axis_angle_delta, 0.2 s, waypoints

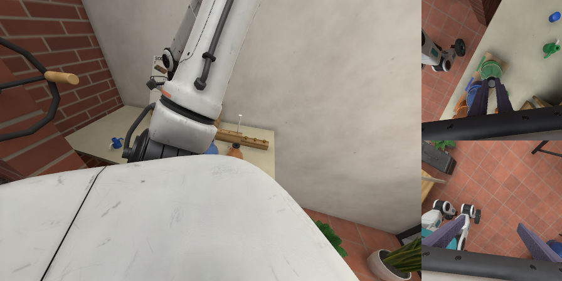R 264 -352 298, 0 0 -100, 0 -100 0, 128. L 76 566 202, 0 0 -100, -15 99 0, 17. Base. Head 79 38. Camera 86 84 532, 15 77 -62, 98 -19 0

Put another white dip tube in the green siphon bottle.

left gripper: 3.1
base: 0.0 0.0 0.0
